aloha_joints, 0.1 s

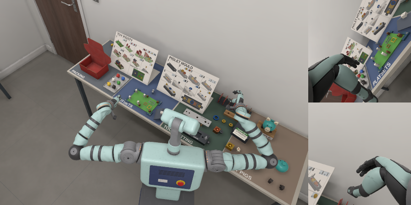R joints 14 85 36 132 72 -75 107, 518 -347 302, 69 32 -65, 71 -48 51, 39, tips 13 13 105, 18 65 106, 3 65 105. L joints -15 80 50 130 95 -66 20, 461 401 169, 40 14 -91, -85 44 -30, 81, tips 13 10 103, 18 -89 104, 3 -90 105. Torso joints 133. Base. Camera -442 64 1420, 60 5 -80, 11 -99 2
[-0.258, 1.389, 0.876, 2.266, 1.651, -1.149, 0.355, 1.00, 0.013, 0.010, 0.103, 0.018, -0.089, 0.104, 0.003, -0.090, 0.105, 0.245, 1.491, 0.629, 2.309, 1.263, -1.312, 1.863, 0.49, 0.013, 0.013, 0.105, 0.018, 0.065, 0.106, 0.003, 0.065, 0.105, 0.133, 0.000, 0.000, 0.000]

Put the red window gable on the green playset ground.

[-0.258, 1.389, 0.875, 2.266, 1.649, -1.149, 0.355, 1.00, 0.013, 0.010, 0.103, 0.018, -0.089, 0.104, 0.003, -0.089, 0.105, 0.198, 1.401, 0.649, 2.251, 1.259, -1.178, 1.516, 0.25, 0.013, 0.023, 0.105, 0.018, 0.054, 0.106, 0.003, 0.054, 0.105, 0.133, 0.000, 0.000, 0.000]
